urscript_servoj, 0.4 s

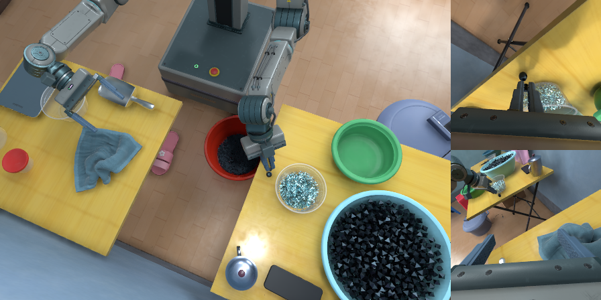R joints 26 0 79 59 -86 127, 667 -59 146, 20 85 -48, 90 -35 -25, 110. L joints 16 13 89 -10 -85 38, 625 419 50, 33 39 -86, -66 75 8, 7. Torso joints 590. Camera 883 411 919, -28 -14 -95, -36 93 -3
servoj([0.4616, -0.0055, 1.3794, 1.0235, -1.5012, 2.2100]) # right
rq_move(0) # right
servoj([0.2875, 0.2282, 1.5599, -0.1701, -1.4842, 0.6630]) # left
rq_move(239) # left
set_torso([0.590])

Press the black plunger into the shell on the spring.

servoj([0.3143, 0.2347, 1.5014, -0.1293, -1.4755, 0.7923]) # left
rq_move(243) # left
